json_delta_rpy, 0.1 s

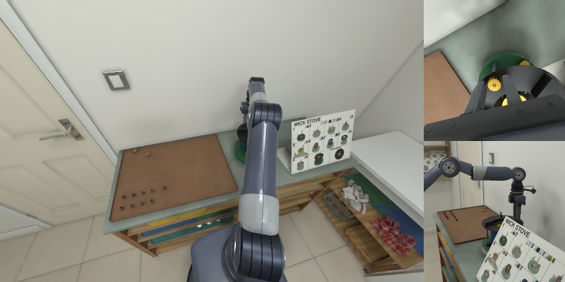R 652 -272 189, -1 0 -100, -16 -99 0, 33. Base. Head -16 45. Camera 20 131 747, 68 -19 -71, -27 -96 0

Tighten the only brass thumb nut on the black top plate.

{"arm": {"rotation": {"roll": 0.0, "pitch": 0.0, "yaw": 12.0}}}
